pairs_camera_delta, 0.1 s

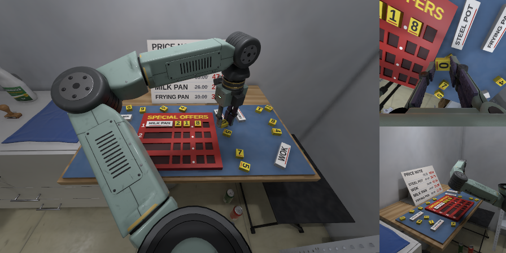R 129 -22 530, 0 69 72, 90 -32 30, 31. Base. Head 4 46. Camera 460, 0 -70 -72

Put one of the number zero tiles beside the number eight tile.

position x=-20 y=-10 z=+11 rotation rx=+0.0 ry=-16.4 rz=-16.6 grip=-31 | base forward=+0 left=+0 turn_left=+0.0
